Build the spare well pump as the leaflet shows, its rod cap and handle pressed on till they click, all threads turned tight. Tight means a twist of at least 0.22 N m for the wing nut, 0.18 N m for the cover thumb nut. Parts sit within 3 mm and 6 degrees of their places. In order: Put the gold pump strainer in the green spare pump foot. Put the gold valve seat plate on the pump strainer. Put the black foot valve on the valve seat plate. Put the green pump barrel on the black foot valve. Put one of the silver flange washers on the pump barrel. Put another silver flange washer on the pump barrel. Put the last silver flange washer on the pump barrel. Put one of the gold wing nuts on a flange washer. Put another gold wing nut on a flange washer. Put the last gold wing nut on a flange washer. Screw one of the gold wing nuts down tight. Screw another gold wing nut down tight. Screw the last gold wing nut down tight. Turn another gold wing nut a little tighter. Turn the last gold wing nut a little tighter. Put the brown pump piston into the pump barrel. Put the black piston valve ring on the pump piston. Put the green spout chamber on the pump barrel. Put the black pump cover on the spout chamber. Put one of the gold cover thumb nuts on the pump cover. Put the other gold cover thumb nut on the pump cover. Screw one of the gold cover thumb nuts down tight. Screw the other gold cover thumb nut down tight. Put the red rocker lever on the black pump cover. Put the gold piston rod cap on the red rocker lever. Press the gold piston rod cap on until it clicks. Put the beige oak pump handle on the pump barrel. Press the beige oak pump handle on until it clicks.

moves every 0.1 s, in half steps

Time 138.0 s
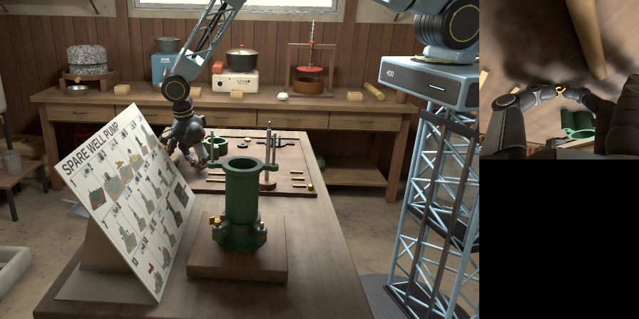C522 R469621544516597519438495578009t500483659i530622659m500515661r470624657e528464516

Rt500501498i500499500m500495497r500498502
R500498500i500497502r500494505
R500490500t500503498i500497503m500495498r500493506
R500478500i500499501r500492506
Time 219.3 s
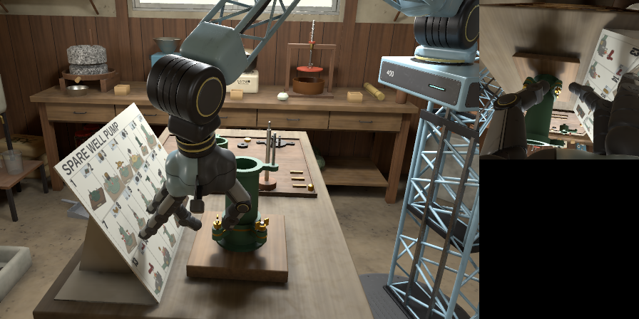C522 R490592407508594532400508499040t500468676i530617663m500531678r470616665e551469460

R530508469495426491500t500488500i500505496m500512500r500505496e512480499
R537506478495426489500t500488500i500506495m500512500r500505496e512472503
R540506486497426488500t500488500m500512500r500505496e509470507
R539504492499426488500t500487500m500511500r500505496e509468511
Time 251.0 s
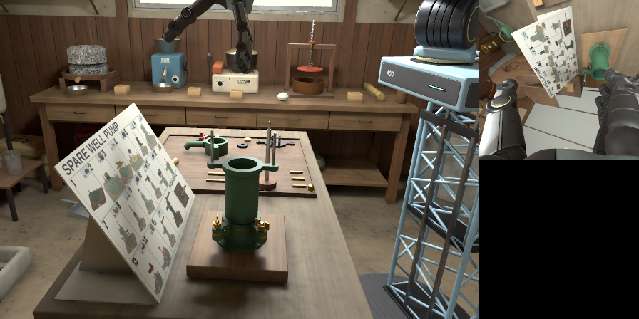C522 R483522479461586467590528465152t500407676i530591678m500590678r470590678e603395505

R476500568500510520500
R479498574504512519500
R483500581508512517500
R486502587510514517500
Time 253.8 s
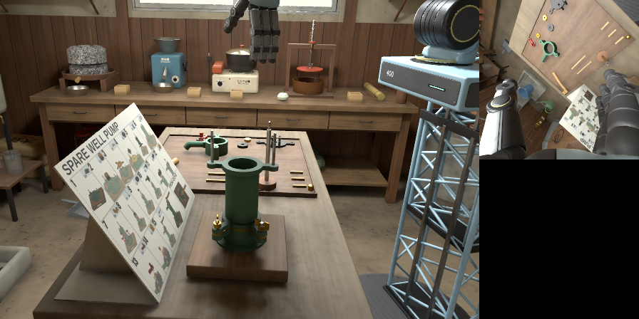C522 R507523532480595526552532421152t500407676i530591678m500590678r470590678e612389527

R529494475490494485500
R527494475488494484500
R527492475487494486500
R523492472487492488500
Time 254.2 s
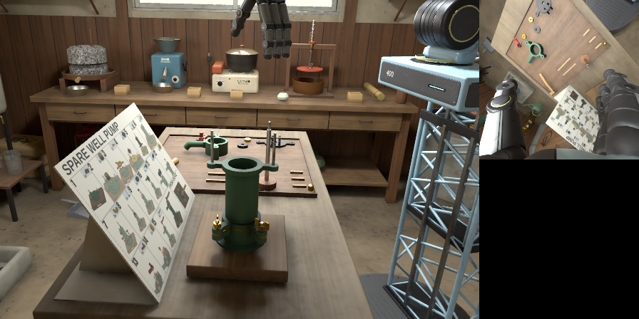C522 R514522526489598516559520421152t500407676i530591678m500590678r470590678e614388528

R521492474489492489500
R519492476489494491500
R517492476489494491500
R517492478489494491500
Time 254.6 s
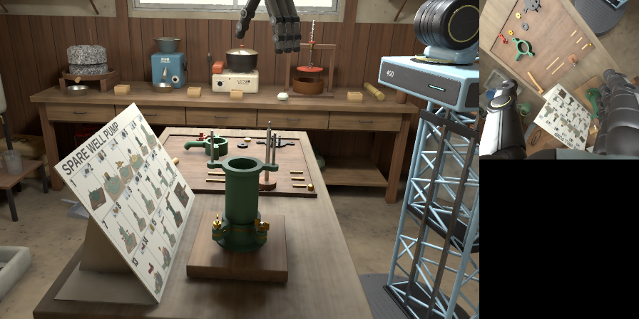C522 R518520520495600508564509423152t500407676i530591678m500590678r470590678e616388529

R514492482491494493500
R512494483493496495500
R510494485493496495500
R508494487494496497500
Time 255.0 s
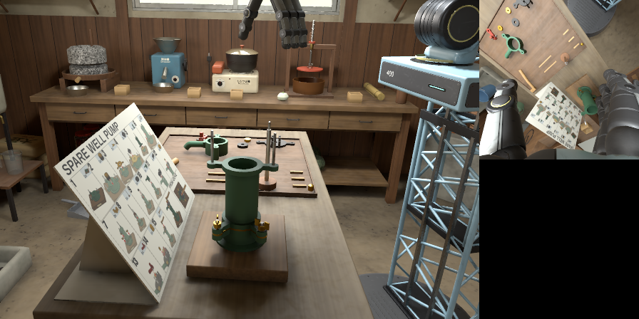C522 R521519516499600502567502425152t500407676i530591678m500590678r470590678e617387530

R505496491496498498500
R505498494496498498500
R502498496
hold
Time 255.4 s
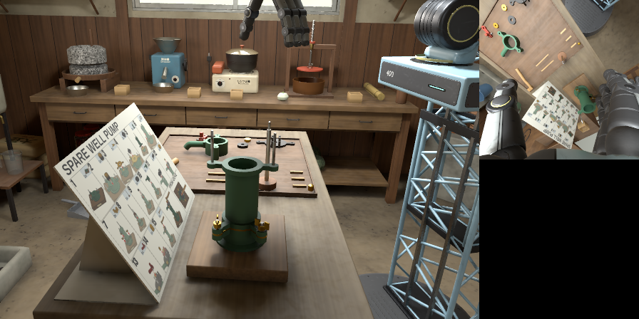C522 R521518515500600500568500426152t500407676i530591678m500590678r470590678e617387530

hold
hold
hold
R500510502t500504500i500496500m500497500r500496500
R502520500t500507500i500493500m500493500r500492500
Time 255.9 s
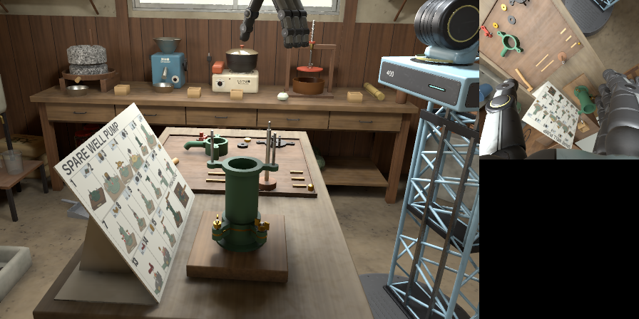C522 R522519515500600500568500426152t500410677i530588679m500588678r470587678e617387530

R500526500t500509500i500491500m500491500r500490500
R500528500t500510499i500490499m500490499r500490500
R500532500t500509499i500490499m500490499r500490500
R500534500t500508500i500490500m500490500r500490500
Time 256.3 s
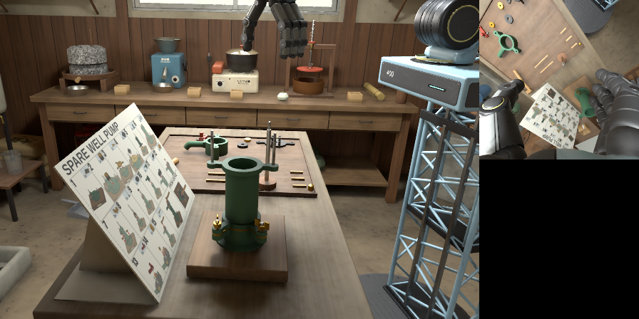C522 R521526515500600500567500426129t500422676i530574678m500574678r470574678e613388529

R500538500t500507500i500490500m500490500r500490500
R502542500t500507500i500490500m500490500r500489500
R502544500t500507499i500489500m500489500r500489500
R500546500t500508499i500489500m500489500r500489500
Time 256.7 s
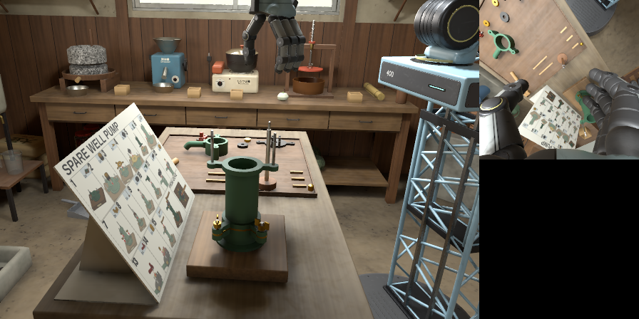C522 R522535515500600500568500426108t500430676i530561678m500562678r470560678e608390529

R500548500t500508500i500489500m500489500r500489500
R500548502t500509500i500489500m500489500r500489500
R500548502t500510500i500489500m500489500r500489500
R500548500t500510500i500489500m500489500r500489500
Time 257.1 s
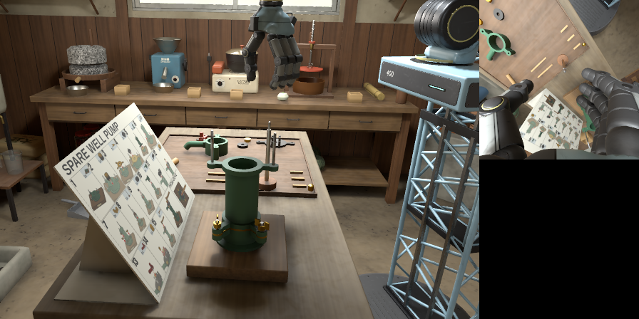C522 R522546515500600500567500426085t500440676i530548678m500548678r470547678e600392528

R502548500t500510500i500488500m500488500r500488500
R502548500t500510500i500488500m500488500r500488500
R500546500t500510500i500488500m500488500r500488500e465516488
R498542500t500511500i500489500m500489500r500489500
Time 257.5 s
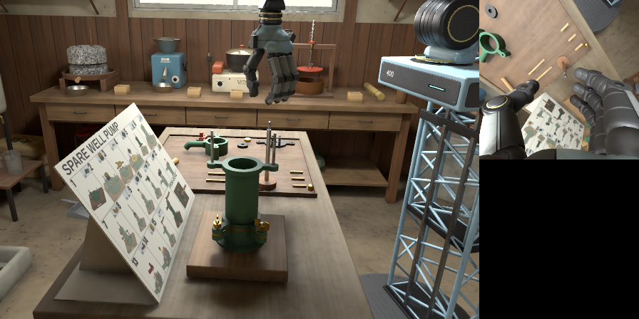C522 R522557515500600500568500426059t500451676i530534678m500534678r470533678e592396526

R500538498t500511500i500495500m500495500r500495500
R502536502t500512500i500495500m500495500r500496500
R500532502t500512500
R500530500t500512500i500497500m500497500r500498500
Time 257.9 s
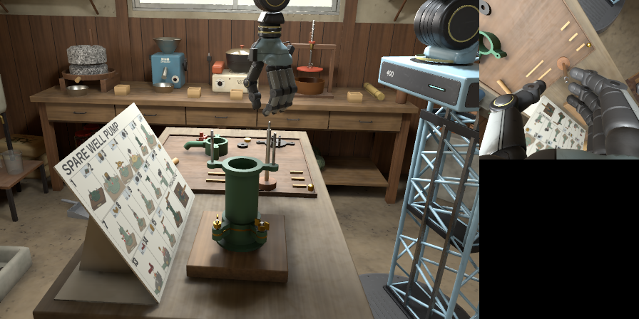C522 R521564515500600500567500426040t500464676i530528678m500528678r470527678e585399525

R500524500t500507498i500495499m500496499r500495499
R502520500t500501500i500499500m500499500r500499500
R502512500t500502500
Rt500507498i500497499m500497499r500498499
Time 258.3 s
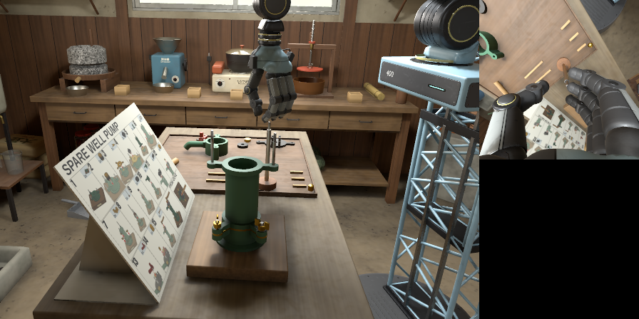C522 R522568515500600500567500426033t500469676i530526678m500526678r470526678e582401525

R500500500t500516495i500493498m500493498r500493498
Rt500501500i500501500m500501500r500501500
Rt500496502i500504501
R500500500
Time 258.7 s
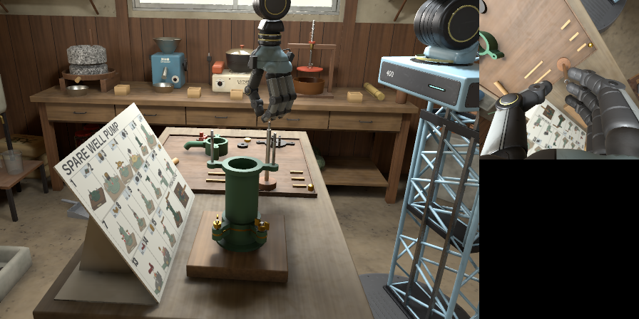C522 R521568515500600500567500426028t500474675i530525678m500525677r470525677e582401525

Rm500502501
hold
R500504498
R508518487
R513536475
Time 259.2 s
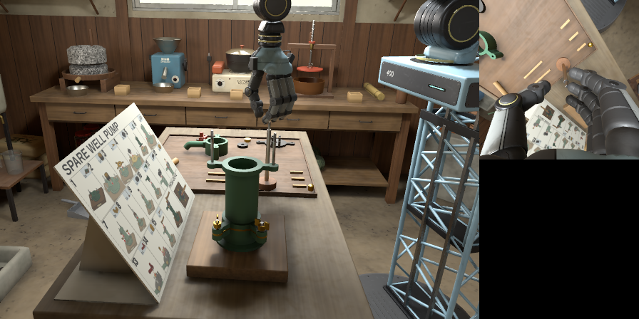C522 R522569515500600500567500426032t500472676i530526678m500527678r470526678e580402524

R508558479
R503572490
R500570498
R502558500
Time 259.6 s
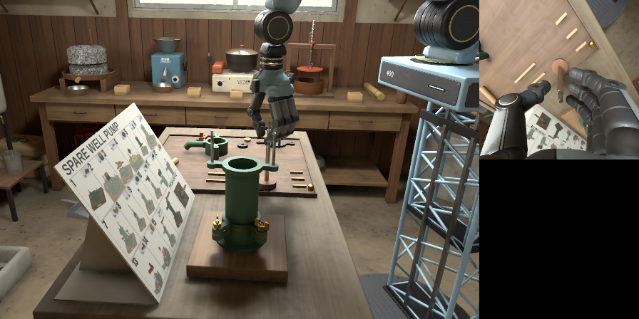C522 R523584511500600500567500426032t500472676i530526678m500527678r470526678e569410520

R502544500
R500534500
R500518502
R502506500
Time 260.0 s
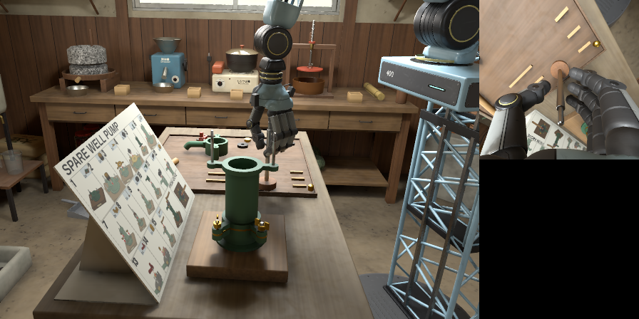C522 R523591511500600500567500426032t500472676i530526678m500527678r470526678e563415519

hold
hold
Rt500501500i500499500m500498500r500499500
Rt500505500i500495500m500495500r500496500
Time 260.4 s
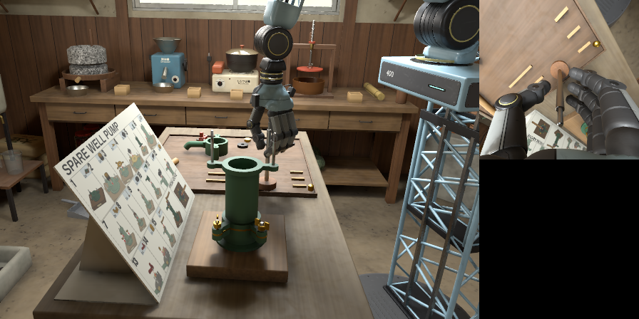C522 R523591511500600500567500426031t500472676i530526678m500526678r470526678e563415519

Rm500495500
Rt500505500i500495500m500495500r500496500
Rt500505500i500495500m500495500r500496500
Rt500504500i500495500m500495500r500496500
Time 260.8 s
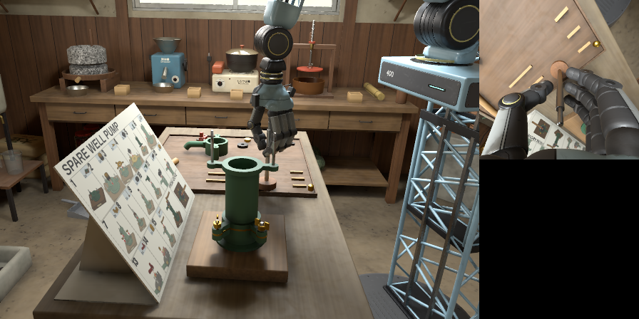C522 R523591511500600500567500426019t500477676i530520678m500520678r470521678e563415519

Rt500504500i500495500m500495500r500496500
Rt500504500i500495500m500495500r500496500
Rt500504500i500495500m500495500r500496500
Rt500504500i500495500m500500499r500496500
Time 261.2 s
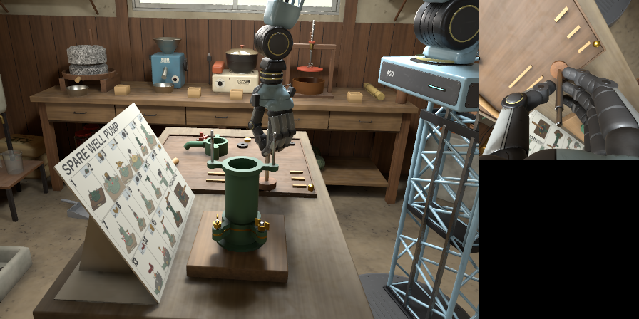C522 R524591511500600500567500426010t500482676i530514678m500515679r470516678e563414519

Rt500504500i500495500r500496500
Rt500499500i500495500r500496500
Ri500495500r500496500
R500500500r500496500
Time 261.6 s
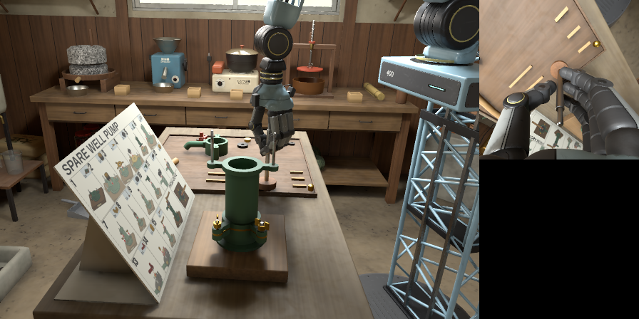C522 R523591511500600500567500426011t500483676i530508678m500517678r470512678e563415519

Rm500501500r500496500
Rt500501500m500501500r500501500
Rt500505498i500498499m500498499r500500499
Rt500510497i500496498m500495499r500498499
Rt500511495i500495497m500494498r500495498
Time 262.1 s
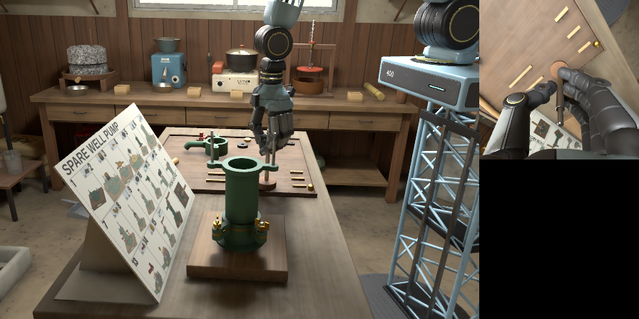C522 R523591511500600500567500426009t500485675i530505677m500517678r470509677e563415519

Rt500509496i500496498
R500498500t500508497m500493498
R500496500m500492498
R500492500
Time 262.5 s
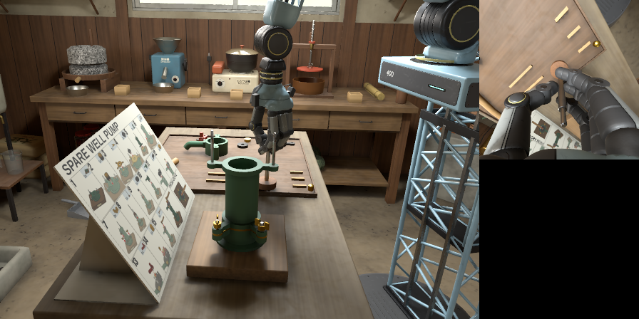C522 R523591511500600500567500426007t500487674i530501675m500518678r470505676e563414520

R500486500i500499500m500491497e510490497
R500482500m500490496r500499500e514488500
R500478500t500506498m500489496e518486502
R500474500e520484504
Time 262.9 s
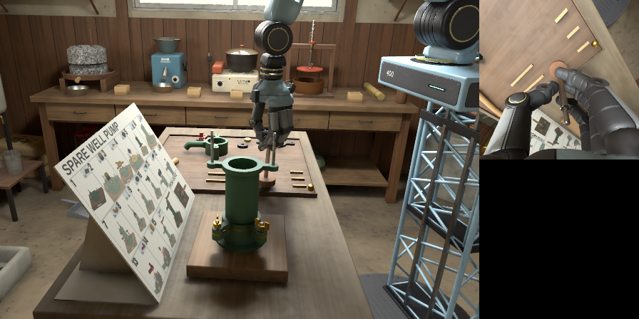C522 R523588511500600500567500426007t500488674i530500675m500519679r470505676e566412520

R500480500i500499500e514488504
Rr500499500e506496501
hold
Rm500488496
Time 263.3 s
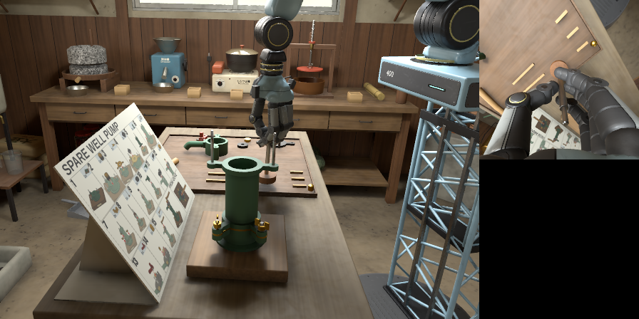C522 R523586511500600500567500426007t500488675i530500675m500518679r470504676e568411520

R500496500
R500488500t500507497i500499500
R500476498500502500500
R499460492498504500500
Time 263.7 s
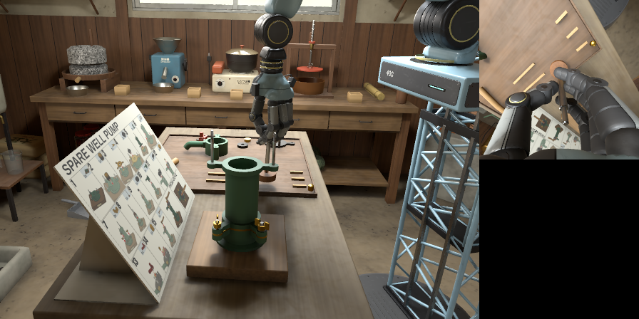C522 R523584511500600500567500426007t500488675i530499675m500518679r470503676e570409520

R496448485498508500500
R493434475500514500500
R490422463500518500500e559466477
R488418446500522498500e558470472
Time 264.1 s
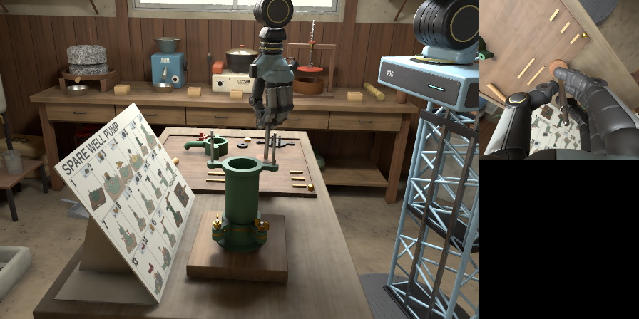C522 R522570505500600499560500420007t500488675i530499675m500518679r470503676e580402518

R485422434500526498500
R478428425500530500500
R477432419500530500500
R478436413500530500500
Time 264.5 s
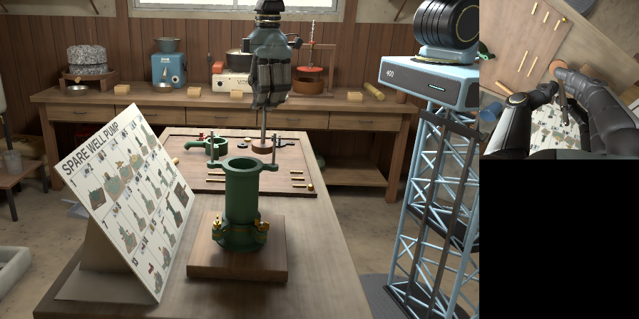C522 R518554489500600499541499409007t500488675i530499675m500518679r470503676e590398512

R478442411498532500500
R478444411498532500500
R476442411498530500500
R476444409500530500500
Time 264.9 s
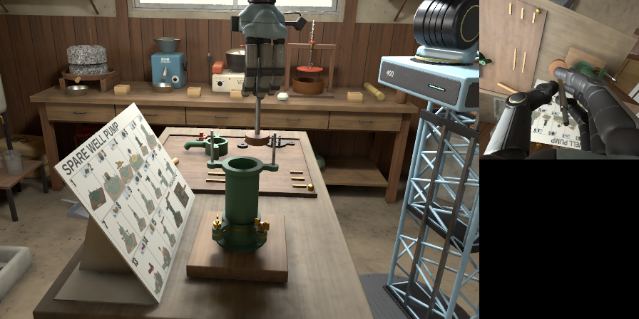C522 R513541470500600499518499402007t500488675i530499675m500518679r470503676e593398506

R477448407500530500500
R477458407498528500500
R478468411498524500500t500506498m500487495
R481488421498520502500e489522454
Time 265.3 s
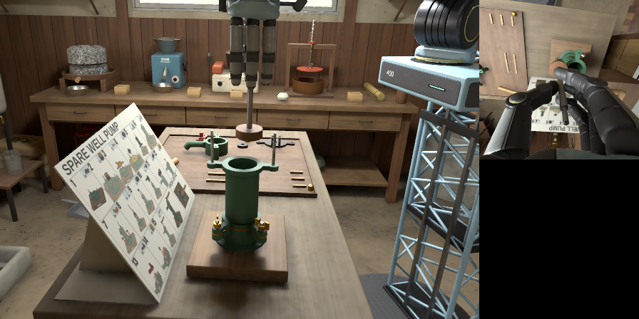C522 R507532450500600499497499400007t500488675i530499675m500518679r470503676e592401497

R483506434498518502500
R488520448
R490524465
R494524483
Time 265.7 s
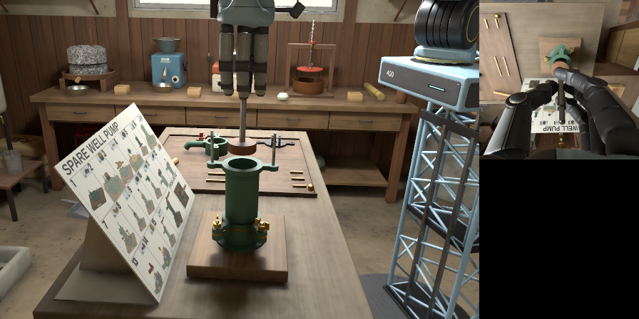C522 R504536438500600498489498401007t500487675i530499675m500517679r470503676e589406489

R499518494
R500510500
hold
hold
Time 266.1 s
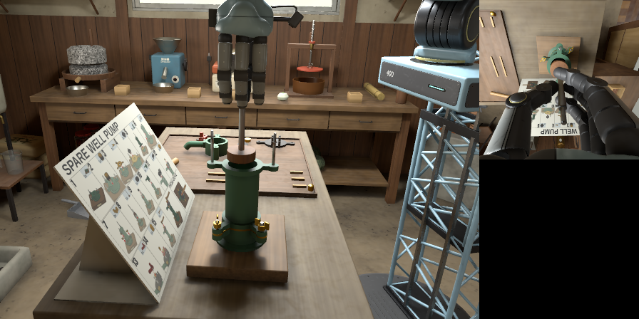C522 R504539437500600498489498401007t500487675i530499675m500517679r470503676e587408488

R502496500
hold
hold
R506500501500500502500
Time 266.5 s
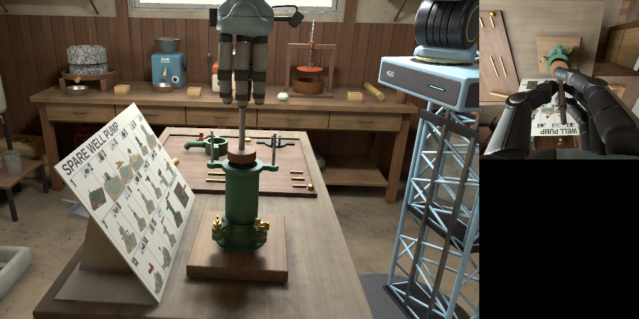C522 R504539437499600498489498401007t500487675i530499675m500517679r470503676e587407488

R510504501498500502500
R508506503
R502506502
R498506500
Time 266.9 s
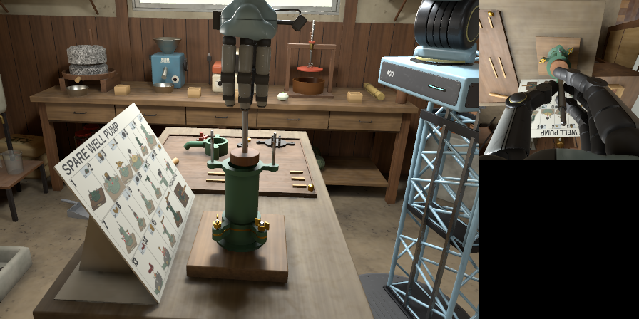C522 R505541437499600497489497401007t500487675i530499675m500517679r470503676e588407488

R498506500
R500506502
R500506502
R500506500
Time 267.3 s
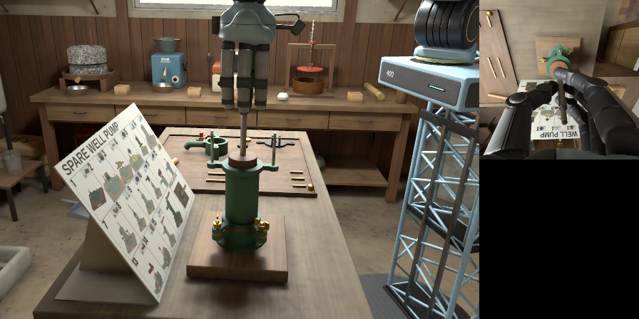C522 R505543437499600497489497401007t500487675i530499675m500517679r470503676e587408488

R500506500
hold
hold
R502498500
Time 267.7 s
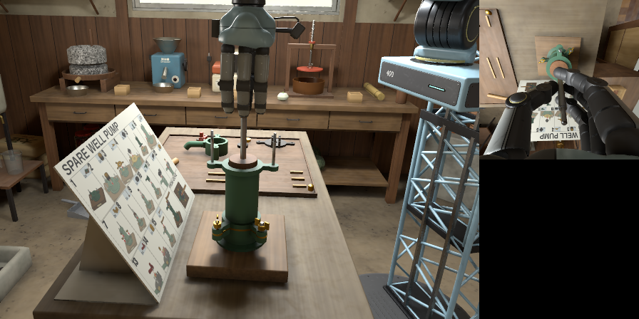C522 R505544437499600497489497401007t500487675i530499675m500517679r470503676e586408487

hold
hold
hold
R500508502
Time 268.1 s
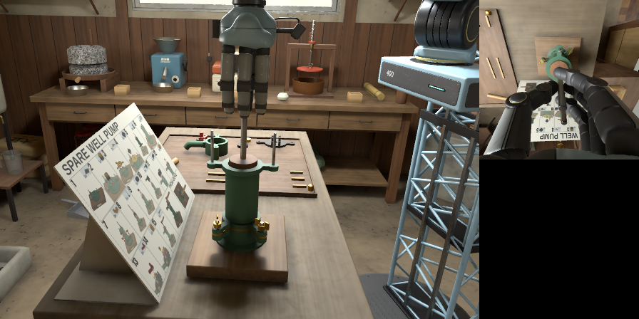C522 R505544437499600497489497401007t500487675i530499675m500517679r470503676e586408487

R500522502
R500534500500500502500
R500540500
R502544500
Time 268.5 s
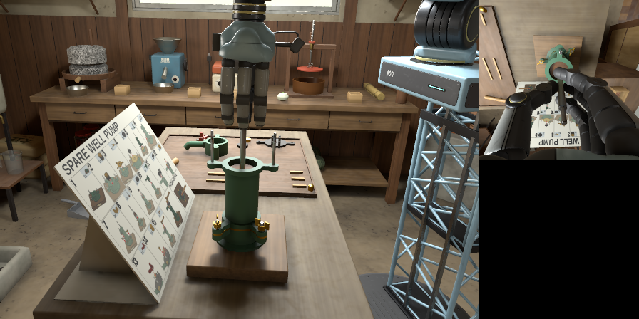C522 R505551437498600497489497401007t500487675i530499675m500517679r470503676e584411485

R502546502
R502544502
R502538500
R502532500m500487494r500499500
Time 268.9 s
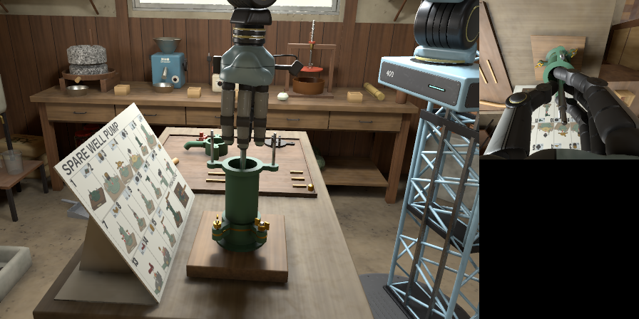C522 R505561437498600497489497401007t500487675i530499675m500517679r470503676e580415483

R500526502500500502500
R500520502
R502514500e497506490
R500506500e501504492
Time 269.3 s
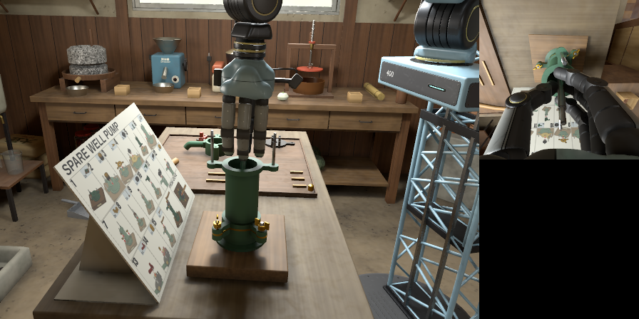C522 R505566437497600497489497401007t500487675i530499675m500517678r470503676e578417481

R500500500
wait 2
R502500500t500505498m500490496
Rt500502499m500497499
Rt500499500m500501500
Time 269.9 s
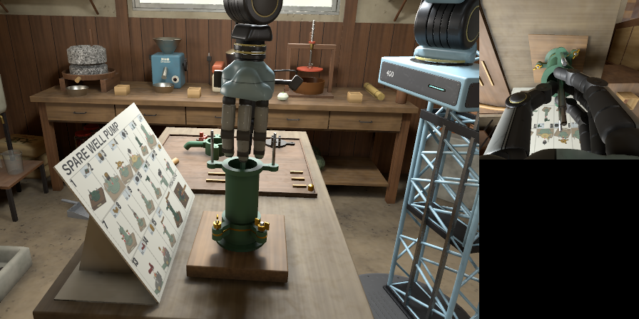C522 R505567437497600497489497401008t500487676i530499675m500518678r470503676e578417480

R500500500i500501500r500501500
Rt500499500i500502500r500502500
Rt500499500m500501500
Rt500497500i500504500m500503500r500504500
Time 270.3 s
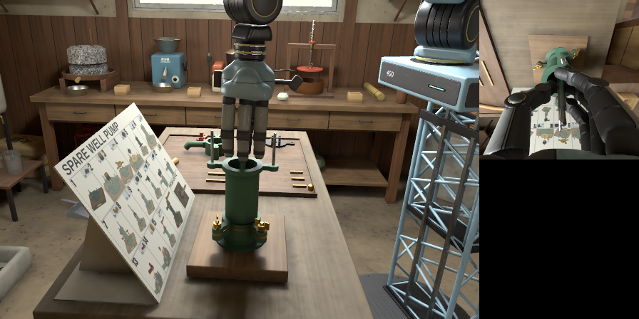C522 R505567437497600497489497401011t500485676i530500675m500519678r470504676e578417480

Rt500492500i500510501m500507500r500510501
Rt500490500i500518502m500509500r500515502
Rt500491500i500519503r500515502
Rt500495500m500503500
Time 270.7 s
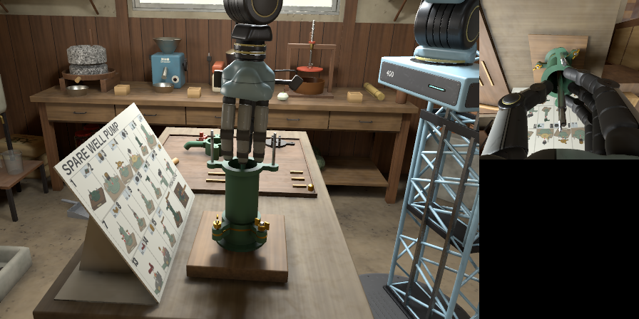C522 R505567437497600497489497401029t500475676i530519678m500528678r470520677e578417480

Ri500507501
R500498502m500498499r500503500
R500484502
R500468500i500501500m500497500
